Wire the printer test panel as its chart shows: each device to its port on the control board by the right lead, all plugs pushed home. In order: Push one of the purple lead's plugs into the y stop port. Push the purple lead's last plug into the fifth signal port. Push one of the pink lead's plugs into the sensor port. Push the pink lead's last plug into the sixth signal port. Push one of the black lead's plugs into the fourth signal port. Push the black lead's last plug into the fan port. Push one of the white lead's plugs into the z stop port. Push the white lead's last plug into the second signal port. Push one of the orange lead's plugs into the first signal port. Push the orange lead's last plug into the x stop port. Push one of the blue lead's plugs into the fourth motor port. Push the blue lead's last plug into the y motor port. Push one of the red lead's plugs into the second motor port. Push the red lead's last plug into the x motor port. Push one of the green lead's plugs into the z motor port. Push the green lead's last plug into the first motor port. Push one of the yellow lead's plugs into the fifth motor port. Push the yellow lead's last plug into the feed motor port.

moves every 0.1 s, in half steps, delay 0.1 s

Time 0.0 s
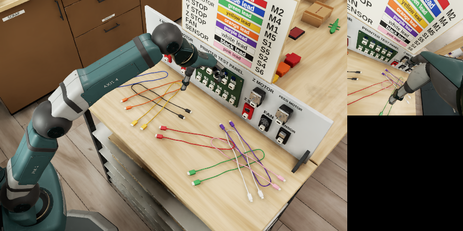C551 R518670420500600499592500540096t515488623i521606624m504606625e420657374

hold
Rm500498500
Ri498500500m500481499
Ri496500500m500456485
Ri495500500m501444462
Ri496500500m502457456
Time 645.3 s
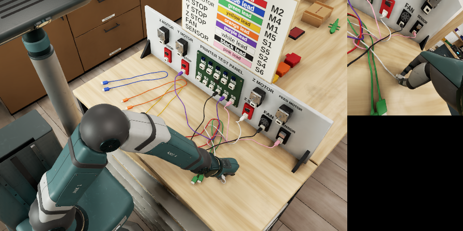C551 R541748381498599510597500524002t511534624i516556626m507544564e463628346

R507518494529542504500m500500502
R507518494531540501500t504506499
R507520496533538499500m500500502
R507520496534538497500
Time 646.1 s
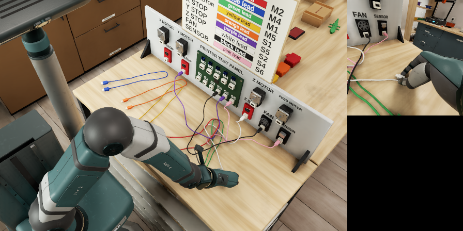C551 R543748380515584552596500471002t515534624i516557626m507544567e465629344

R508522490537528484500
R508522490537524482500
R510522490539522481500
R510522488538520479500
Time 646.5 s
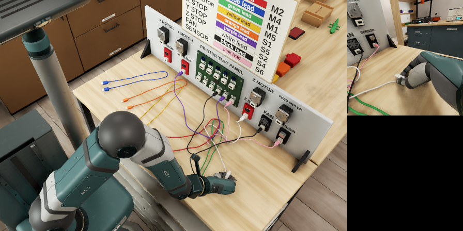C551 R545749379535564568589500454003t518532625i517555625m507544567e471634346

R510522488537516480500
R508520490527512484500
R508518492516506490500i500499500
R507516494507504496500
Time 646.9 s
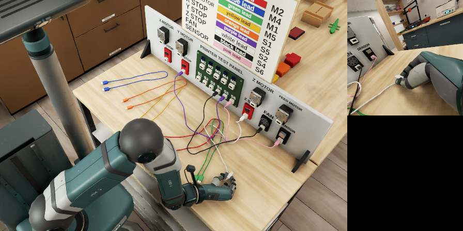C551 R546750378549542576584500446004t519530625i517552624m507544567e480643348

hold
hold
R505512497t496511497i500499499m500499501
R505510497t496515496i500495498m500499500
R505496497t497518495i501493497m500500498
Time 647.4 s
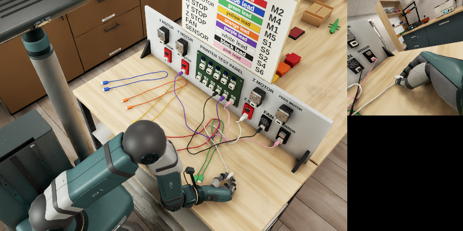C551 R546750378550539577584500445004t520529625i517552624m507544568e482645348

R505478497m500500497
R511452502i501491497m500500497
R516432509500500500500t499511497i501493498m500500497
R538428524500498500500t499507498i500495498m500501498
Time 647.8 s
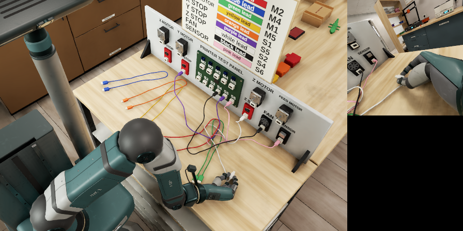C551 R548745378550540577584500445001t517533625i517555625m507544565e478641347

R561438538500496500500i501495498m500501500
R569448544500496500500m500500502
R564456541500496500500t500508498i501493498
R548466531t500509498i501491498m499500500
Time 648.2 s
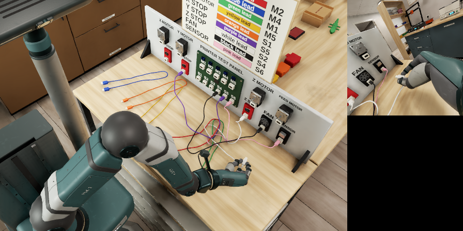C551 R557733384549540578585501447002t516534625i516556625m507545564e472634346

R533478519t501510497i502490497
R516490509t501508498i502491497m500501498
R504498501500500500500t501506498i501494498m500500499
R500500498m500500501
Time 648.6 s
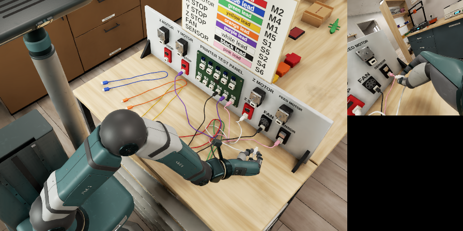C551 R566727390547540579586501448002t516534625i517556626m506545564e471634347

hold
hold
B495500499
B485500499
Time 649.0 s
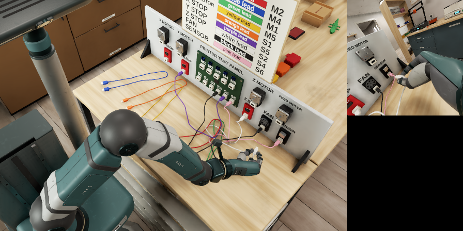C551 R566727390547540579586501448002t516533625i516556626m506545565e471634347

B474500500
B464500501
B454500500
B446500500
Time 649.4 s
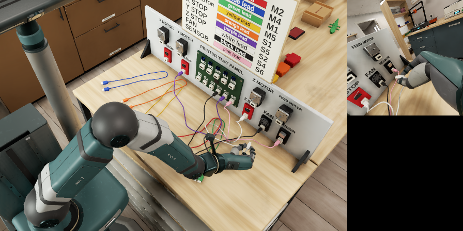C551 R561727395547540579586501448002t516533624i516556626m506545565e464634354

B440500500
B435500500
B432500500
B430500500
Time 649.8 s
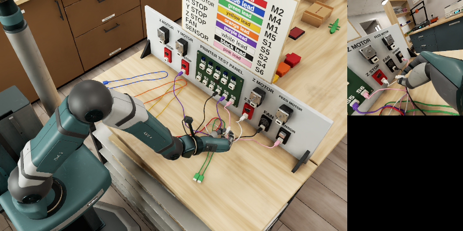C551 R545727412547540579586501448002t516533624i516556626m506545565e447634371

B430500500
B433500500
B437500500
B443500500
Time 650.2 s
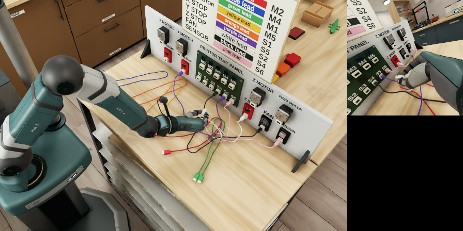C551 R522727436547540579586501448002t516533624i516556626m506545565e427634392

B450500500
B460500500
B469500500
B479500500
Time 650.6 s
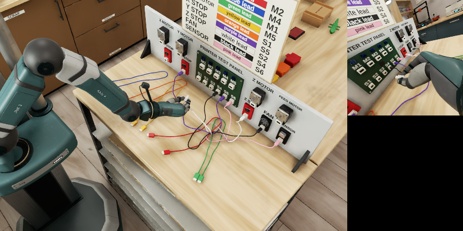C551 R508727450547540579586501448002t516533624i516556626m506545565e412634408

B490500500
hold
hold
B500500500
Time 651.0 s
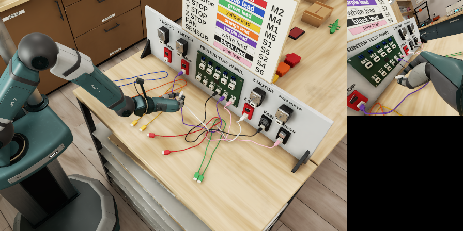C551 R503727455547540579586501448002t516534624i516556626m506545565e409634412

hold
hold
R513500485500504500500
R530500469500508500500
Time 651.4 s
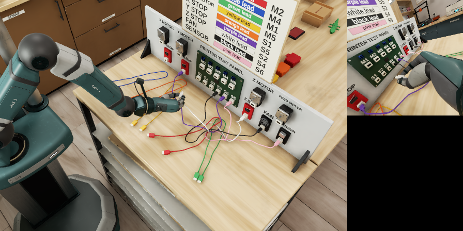C551 R503727455547540579586501448002t516534624i516556626m506545565e408634412

R550500446500512500500
R567500430500516500500
R578498416500518500500
R583498410500518498500t502508498i501493497
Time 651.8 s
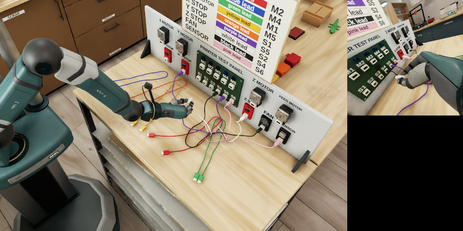C551 R513727445553540575581501442002t516534624i516556626m506545565e412636408

R584498406500518498500t501509498i501492497
R584500406500518500500t501510497i501491497m500500499
R585500404500518500500t501512497i501490497m500500498
R585500404500516498500t501513496i502489496
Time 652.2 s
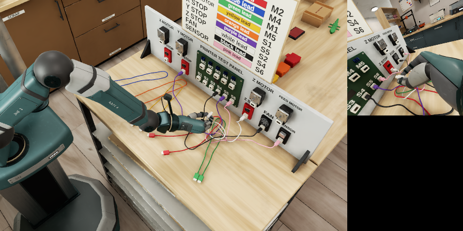C551 R531727427562539568574501432002t516534625i516556625m506545565e419642402

R580498409500514498500i502488495
R572498417500514500500m500500499
R555498435500510500500
R537500453500506500500i502488496
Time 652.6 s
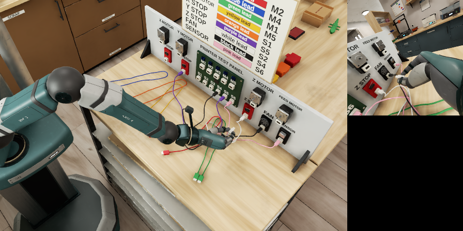C551 R549726410569539561566500425001t516534624i516556625m506545563e426651396

R517500474500504498500
R506500489t501509497i501492497
Rt501505498i501494498
R500498498m500500501
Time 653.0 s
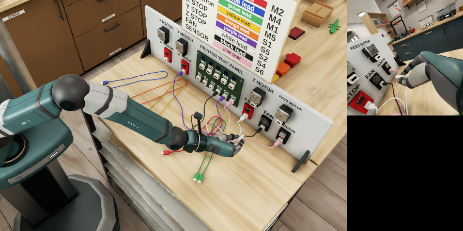C551 R554727404571539559564500423001t516534624i516556626m506545563e429654394

Rm500499502
hold
hold
hold
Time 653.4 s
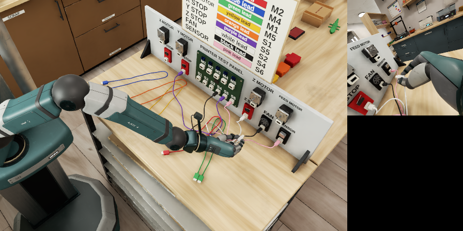C551 R554726404571539559564500423002t516534624i516556625m506544565e428654394

R498500500
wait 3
B497500500
B489500500
R498498502 B477500500
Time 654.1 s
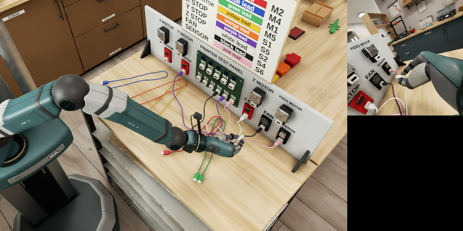C551 R554727404571539559564500423002t516534624i516556625m506544565e428654394

B465500501
B455500501
B446500501
B439500500
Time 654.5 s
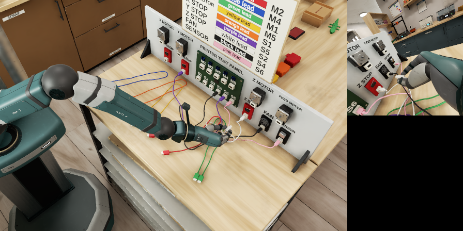C551 R542726416571539559564500423002t516534624i516556625m506544565e419654404

R498498500 B435500501
B433500501
B433500501
B435500501
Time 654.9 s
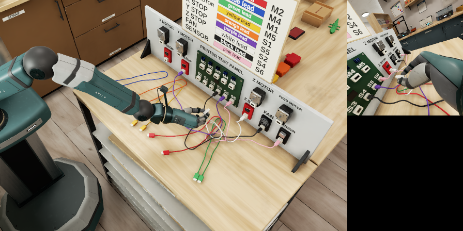C551 R523726436571539559564500423002t516534624i516556625m506544565e400654423

B440500501
B448500501
B457500500
B468500500
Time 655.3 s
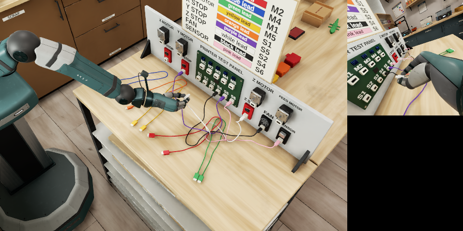C551 R506726454571539559564500424002t516534624i516556625m506544565e383654441

B479500500
hold
hold
hold
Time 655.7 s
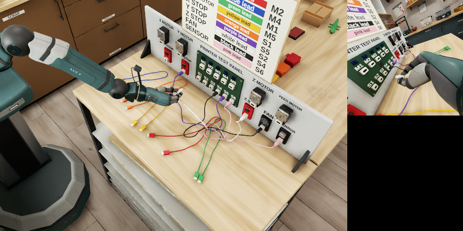C551 R501726459571539559564500424002t516534624i516556625m506544565e376654448

hold
hold
R500500498
hold
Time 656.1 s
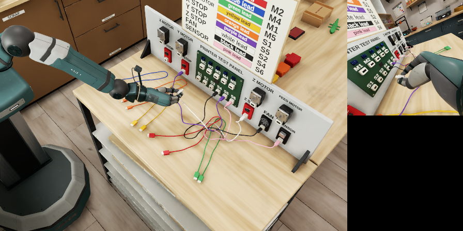C551 R501726459570539559564500424002t516534624i516556625m506544565e376654448

Rt500506499m500500501
hold
R502500502
R516502507499498504500
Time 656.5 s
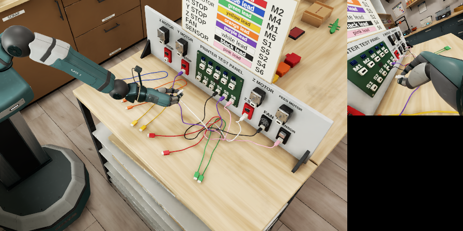C551 R501726459571539559564500423002t516534624i516556625m506544565e376654448

R536504515498498509500
R558510522499496513500
R570514530497496513500t501507498i501493498
R565520535498494509500t501508498i501492498m500500499
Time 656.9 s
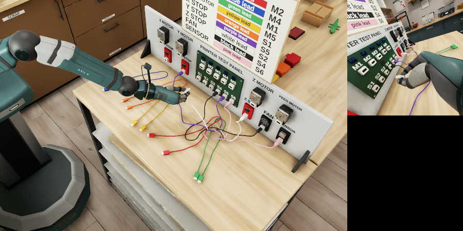C551 R510728463566544560566503425002t515534625i516556625m506544566e379659449

R552522534499494504500t501509497i501491497m500501498
R537516527t502510497i502490496
R527508521500498500500t502512497i502489496m500501498
R522502516500498500500t502510497i502490496
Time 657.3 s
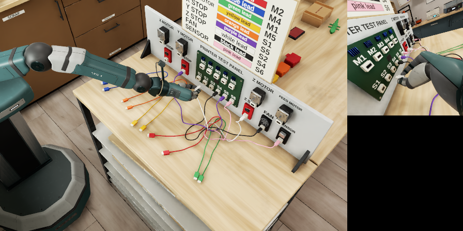C551 R520732470563547562568505427002t516534624i516556625m506545564e385673452

R517500513t501507498i501494498
R510500508t501506498m500499501
Rm500499502
R498500500500500498500
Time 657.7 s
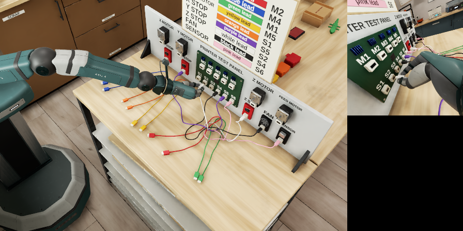C551 R523732472562547563569505428002t516534624i516556625m506545564e386679453

hold
hold
hold
R500498502
R501496506
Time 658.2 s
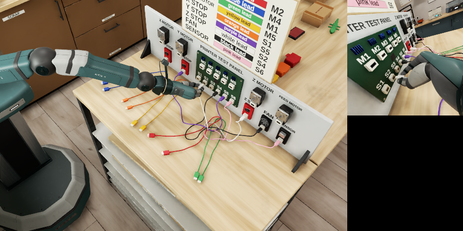C551 R523732472562547563569504428002t516534624i516556625m506544565e386679453

R501498506
R503500503500500500500
R503500503
R503500503
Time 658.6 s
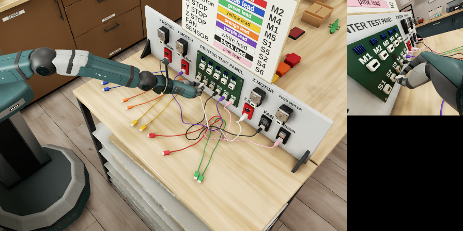C551 R523732473562547563570504428002t516534624i516556625m506544565e387680453

R502500502500500500500
hold
hold
hold
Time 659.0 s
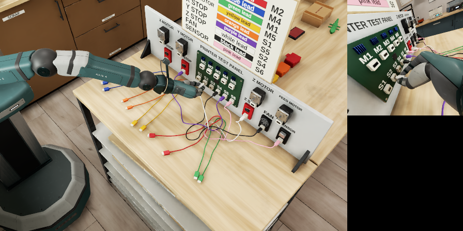C551 R524732474562547563570505428002t516534624i516556625m506544565e387681454

hold
R500500502
hold
R502500502
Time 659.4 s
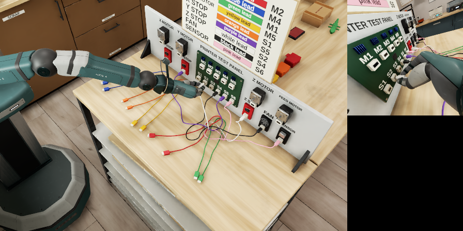C551 R524732474562547563570504428002t516534624i516556625m506544565e387681454

hold
Rt502507499m500500501
Rt503508498i501492497
Rt503509498i501491497m500500499
